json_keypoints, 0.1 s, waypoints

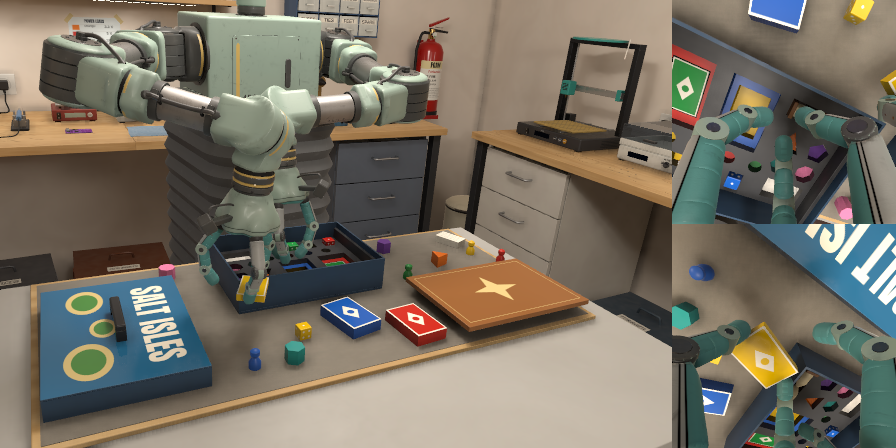R 523 -268 94, -6 -10 -99, -99 9 5, 67, tips 0 -43 146, 33 19 146, -38 23 146. L 452 -142 88, 21 2 -98, 73 -67 14, 25, tips 0 20 147, 18 -10 147, -17 -10 146. Base. Camera 1250 -615 501, -76 54 -36, 56 82 6
{"right": {"points": [530.8, -255.6, 213.0, 566.9, -272.2, 91.6, 479.9, -264.2, 96.2], "thumb": [0.0, -42.7, 146.4], "index": [33.0, 19.1, 145.6], "middle": [-37.8, 23.2, 146.4]}, "left": {"points": [426.6, -143.8, 205.7, 468.1, -156.5, 91.6, 435.6, -126.6, 85.3], "thumb": [0.0, 20.4, 146.9], "index": [17.6, -10.0, 146.5], "middle": [-17.3, -10.3, 146.3]}, "base": [0.0, 0.0, 0.000]}

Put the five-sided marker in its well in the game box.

{"right": {"points": [482.5, -180.5, 233.2, 513.1, -188.7, 111.9, 441.8, -200.9, 116.4], "thumb": [0.0, -37.8, 145.4], "index": [32.2, 18.2, 145.8], "middle": [-33.2, 17.5, 145.4]}, "left": {"points": [413.2, -53.4, 226.2, 444.7, -71.3, 109.7, 416.9, -37.0, 105.3], "thumb": [0.0, 20.3, 146.9], "index": [17.0, -10.7, 146.5], "middle": [-17.1, -10.6, 146.2]}, "base": [0.1, 0.2, 0.000]}
